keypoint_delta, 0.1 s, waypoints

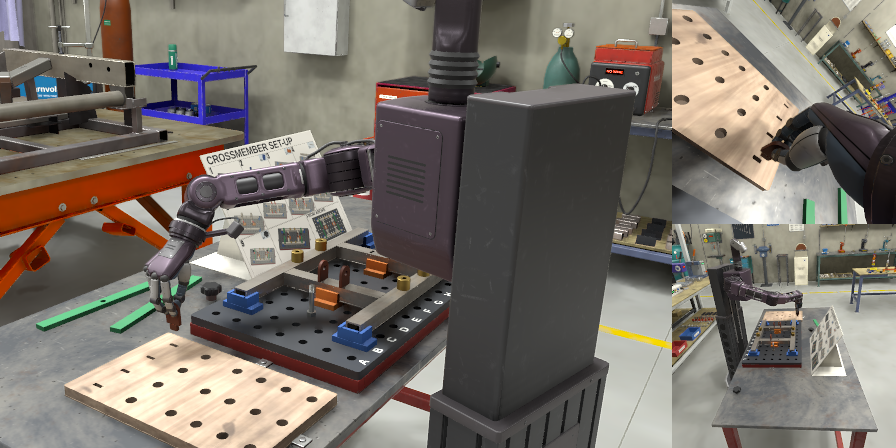R -261 518 1118, 0 100 0, -54 0 -84, 1, tips 13 32 104, 21 46 105, 5 46 105, -8 34 49, -18 33 44. Base. Camera 588, 1 31 95, 100 -3 0

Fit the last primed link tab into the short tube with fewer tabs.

R500450519498500498503500506t502512496i498494498m500495498r499501499l500501499 B500500500
